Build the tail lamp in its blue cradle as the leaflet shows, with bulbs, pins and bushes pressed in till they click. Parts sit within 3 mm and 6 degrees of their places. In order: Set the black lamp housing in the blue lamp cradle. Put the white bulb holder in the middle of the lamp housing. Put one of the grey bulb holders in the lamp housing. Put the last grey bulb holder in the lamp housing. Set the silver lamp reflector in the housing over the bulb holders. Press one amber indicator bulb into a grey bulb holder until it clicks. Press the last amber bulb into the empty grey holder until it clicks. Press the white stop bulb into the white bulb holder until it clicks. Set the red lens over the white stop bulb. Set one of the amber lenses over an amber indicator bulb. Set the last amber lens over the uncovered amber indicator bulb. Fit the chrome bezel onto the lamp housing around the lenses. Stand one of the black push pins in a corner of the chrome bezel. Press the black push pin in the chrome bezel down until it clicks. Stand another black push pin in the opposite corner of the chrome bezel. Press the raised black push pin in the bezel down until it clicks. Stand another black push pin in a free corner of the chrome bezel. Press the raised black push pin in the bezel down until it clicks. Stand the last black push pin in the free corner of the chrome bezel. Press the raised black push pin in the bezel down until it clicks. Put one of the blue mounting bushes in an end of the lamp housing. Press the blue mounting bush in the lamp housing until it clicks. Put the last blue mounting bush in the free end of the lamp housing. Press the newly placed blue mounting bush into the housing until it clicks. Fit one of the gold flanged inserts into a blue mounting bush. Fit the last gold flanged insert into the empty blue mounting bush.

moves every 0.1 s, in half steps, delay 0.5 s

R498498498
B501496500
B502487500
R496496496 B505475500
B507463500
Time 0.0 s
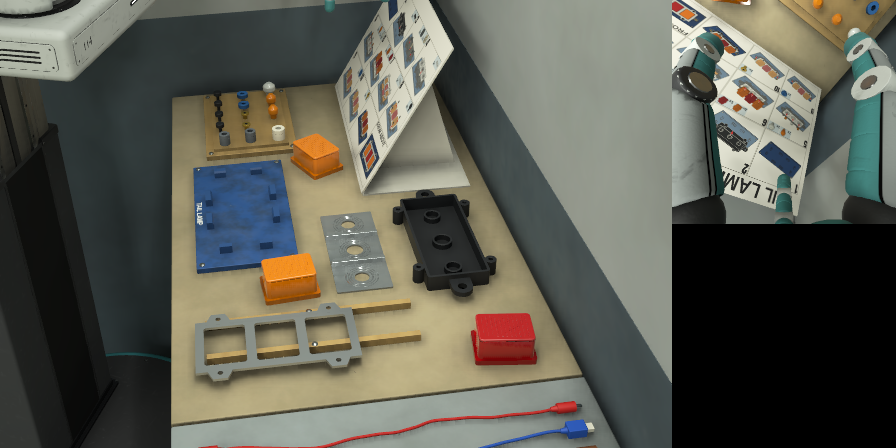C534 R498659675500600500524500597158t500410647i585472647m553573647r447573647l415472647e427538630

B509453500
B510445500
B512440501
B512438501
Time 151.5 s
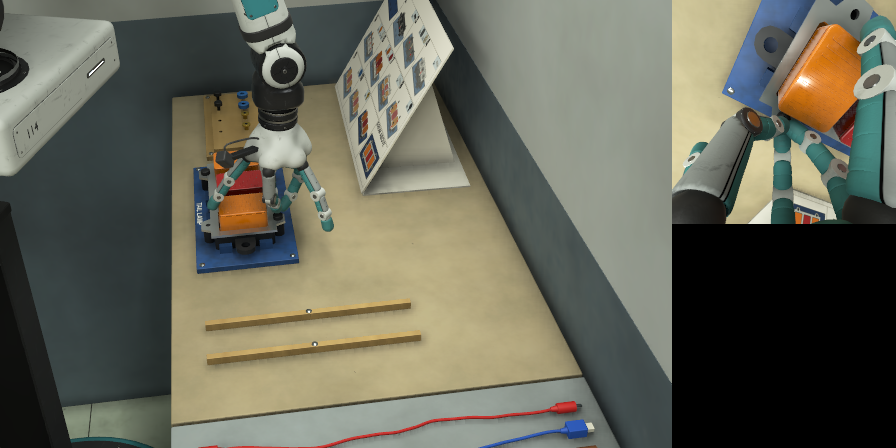C534 R470709571493600500525502597000t500496643i597469642m506505645r494505645l410471645e442551559

R491462518500498500500
R486468537500492500500
R476476567500484498500
R469486588500476498500r500501500
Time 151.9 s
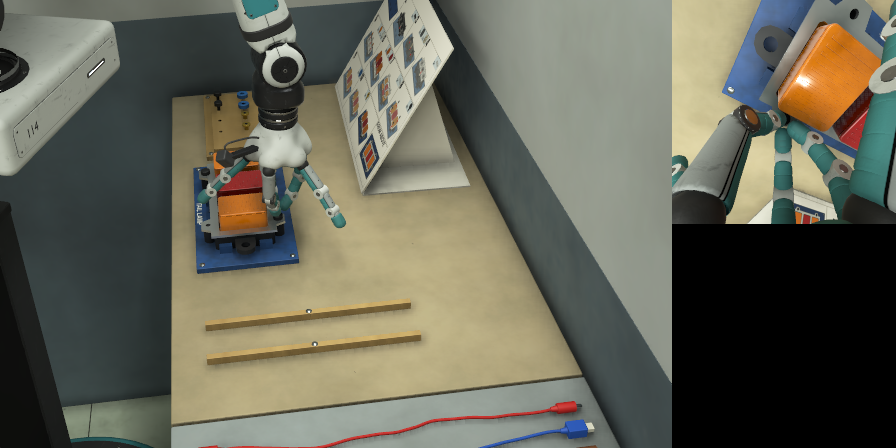C534 R471708571493600500525502597009t500487646i613463629m508510646r492510646l388464630e441550558

R466492598500470498500
R464498600500466498500
R464500600500462496500
R464502600502458496500
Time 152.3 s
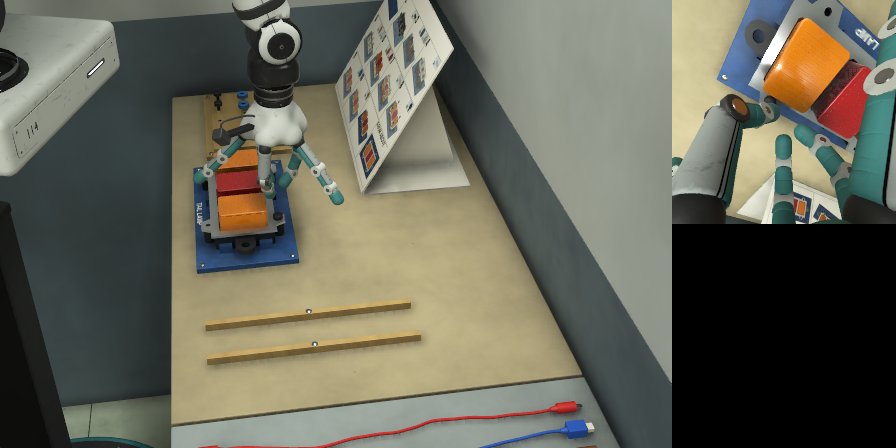C534 R469702577494600499521502598023t500480646i612464630m511516646r488516646l387463629e436546560

R464502600502456496500
R464504600502456496500
R464504600502456496500
R466506600504454496500
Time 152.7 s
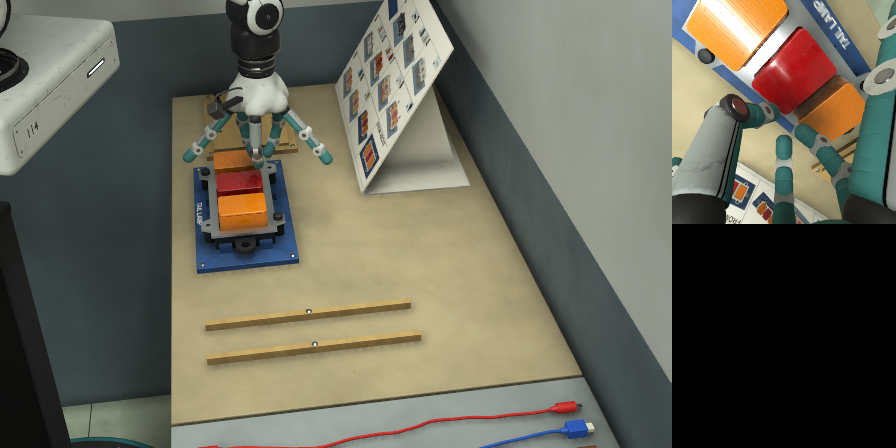C534 R460701601497600497494503600024t500480646i612464630m511516646r488516646l387463629e428546575

R466504600504454496500
R464504600504456496500
R466506600504456496500
R466508600504458498500
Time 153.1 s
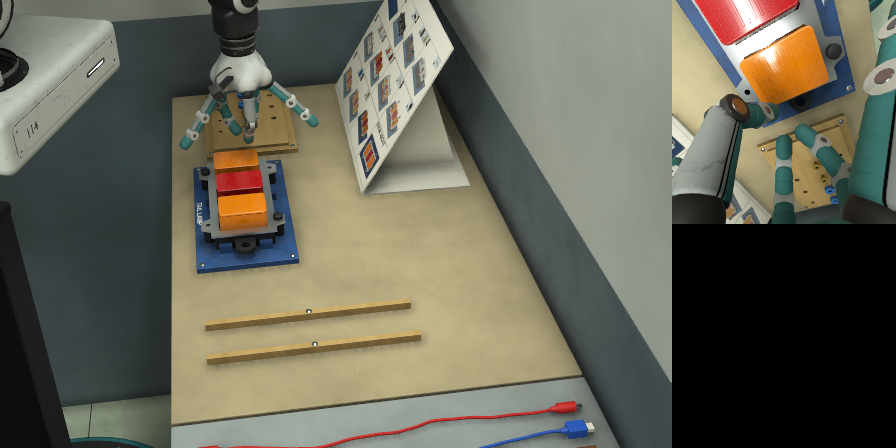C534 R454702621500600497465503594024t500480646i612464630m511516646r488516646l387463629e422549584

R466510598504462498500
R466510598504466498500
R469516594504472498500
R471520585504476498500
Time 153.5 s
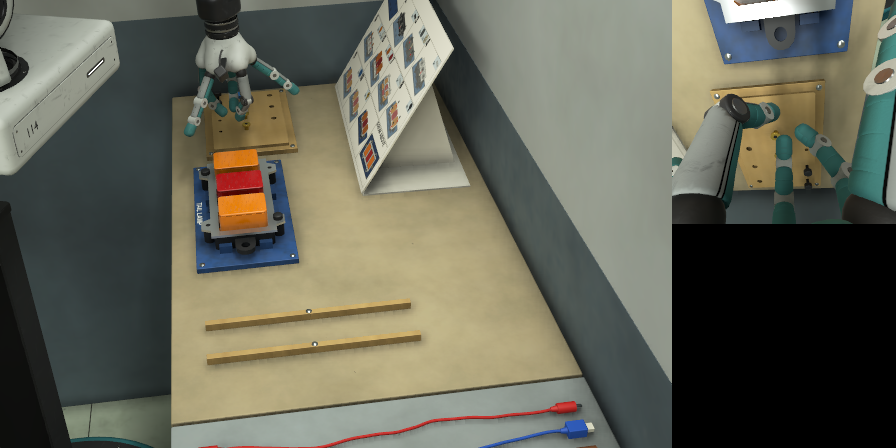C534 R446703646504600500433503574024t500480646i612464630m511516646r488516646l387463629e414556597

R479524559504484498500
R488524533502492500500
R495516514
hold
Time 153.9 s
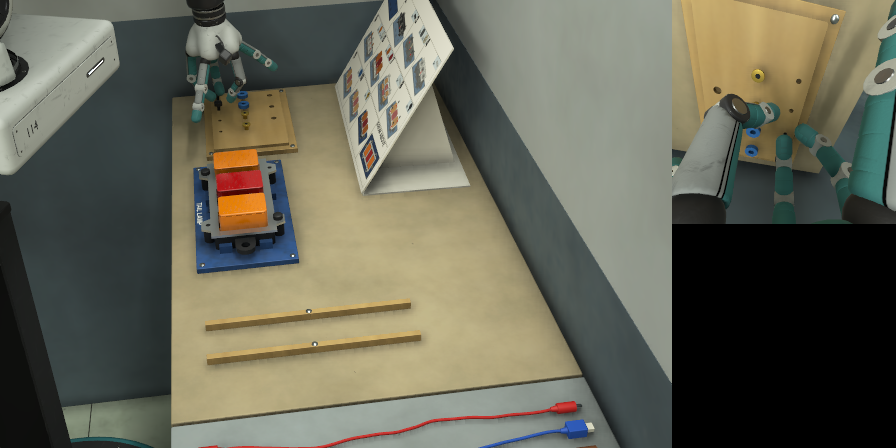C534 R439706665505600503417502556024t500480646i612464630m511516646r488516646l387463629e410562604

hold
hold
hold
hold
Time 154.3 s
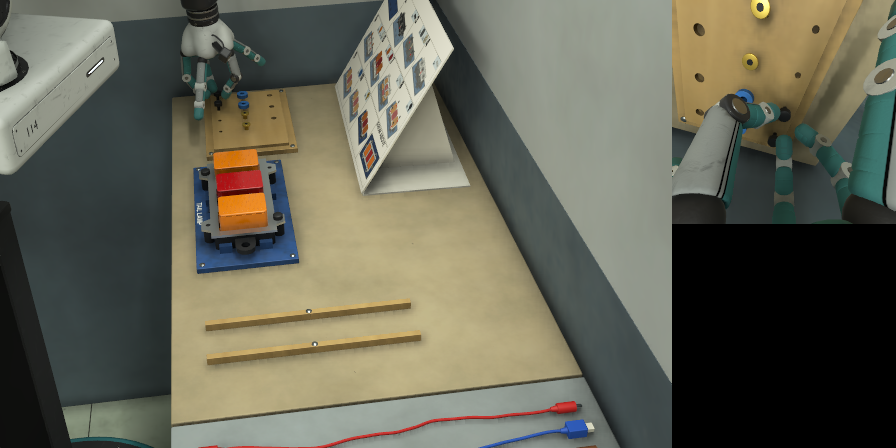C534 R435711677505600504412502547024t500480646i612464630m511516646r488516646l387463629e407572611

R502498498
hold
R500498496
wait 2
R500510498
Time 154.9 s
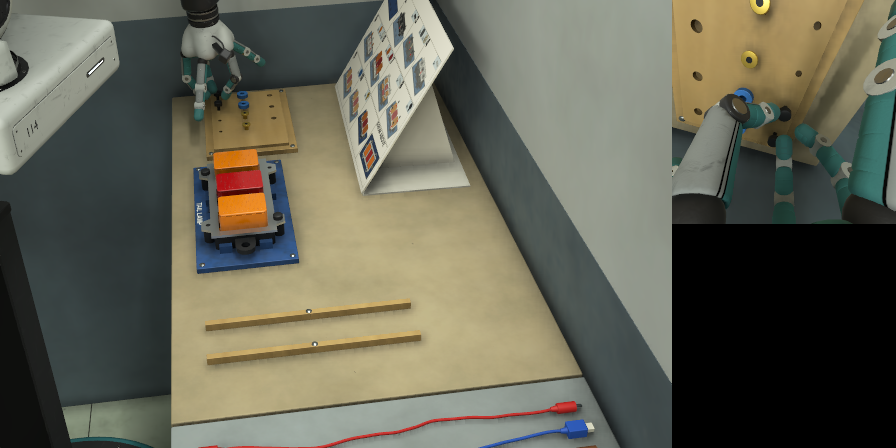C534 R435711677505600505412502547024t500480646i612464630m511516646r488516646l387463629e407572611

R498520498
R498522498
R498516498
R500508498
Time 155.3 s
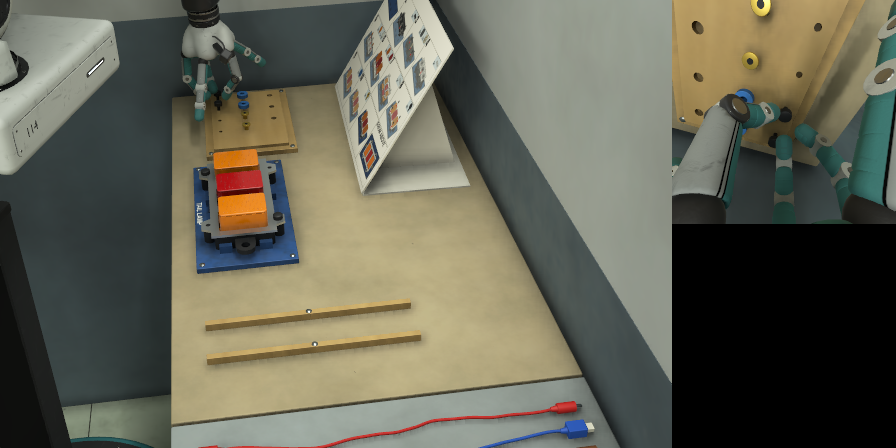C534 R435711677505600505412502547024t500480646i612464630m511516646r488516646l387463629e407572611

R500500498
R500498498
hold
Rt500501500m500499500r501499500
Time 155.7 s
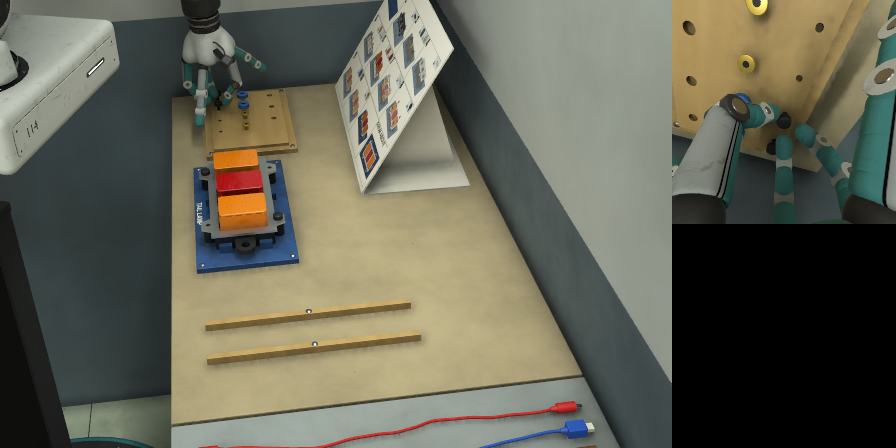C534 R435715677505600504412502547024t500480646i612464630m511516646r488516646l387463629e408575612

Rt500504500m498496500r503496500
hold
Rt500504500m497496500r502496500
Rt500501499i501500499m499499499r501498499l501500501
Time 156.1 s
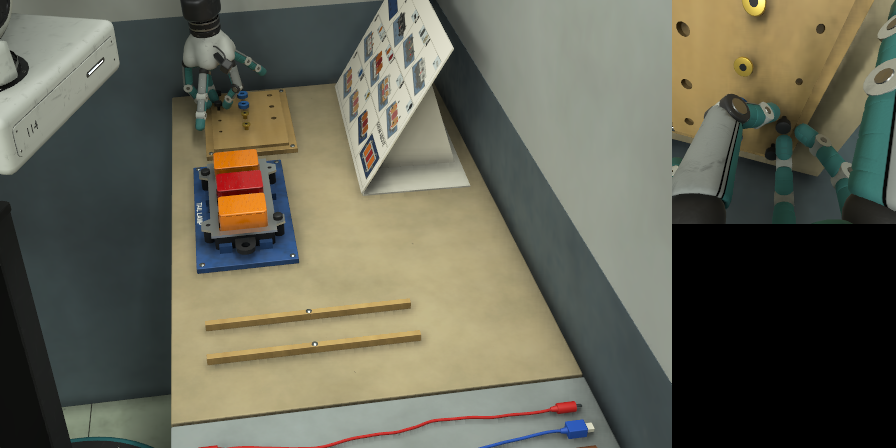C534 R435716677505600505412502547024t500480646i612464630m511516646r488516646l387463629e408576612

Rt500502499i499500501m499499499l503501503
R500496498t500500501i501500499m500501500l499500500
R500484498t500501500i501500499m499499500r501499500l501501501
R498470494i500501500
R499456476502502500500i499500501l502501502
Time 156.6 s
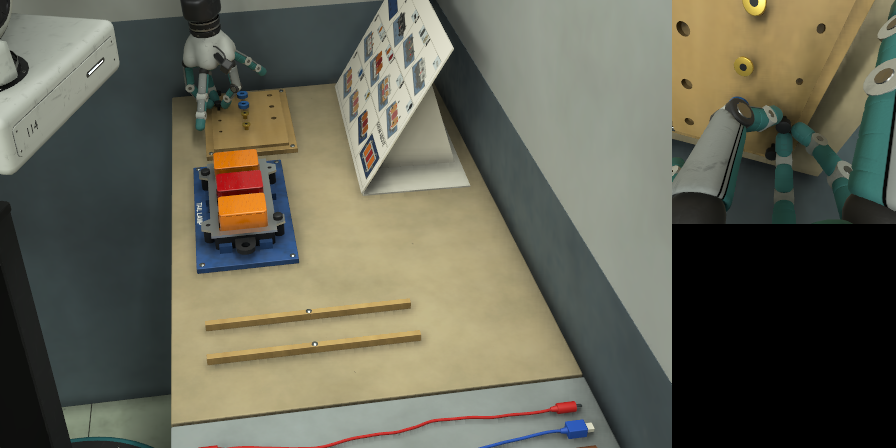C534 R435716677505600505412502547015t500484646i612464630m509512647r491512647l387463629e408576612

R501450452500506500500
R504452424500508500500l500500499
R505462404500510500500
R506474394500514500500r501499499
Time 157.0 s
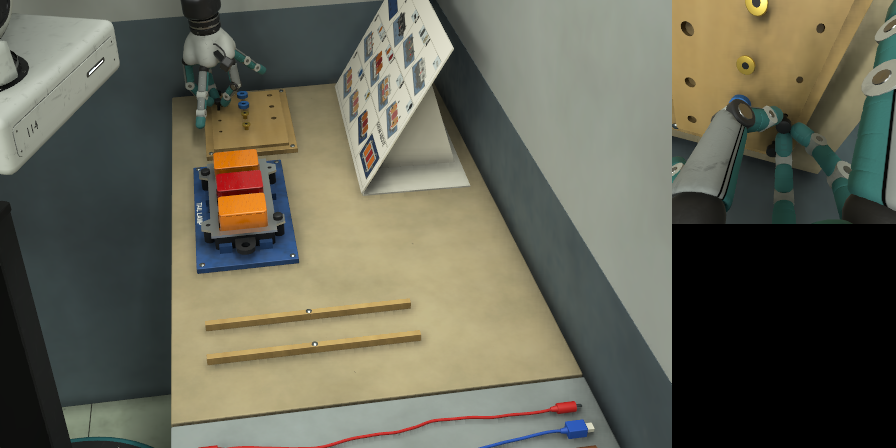C534 R436714677505600505412502547014t500484646i610464632m509512646r491512646l389464631e408575612

R506482392498516500500
R504486392498516500500i499500500
R504488392498516500500
R504490390498518500500
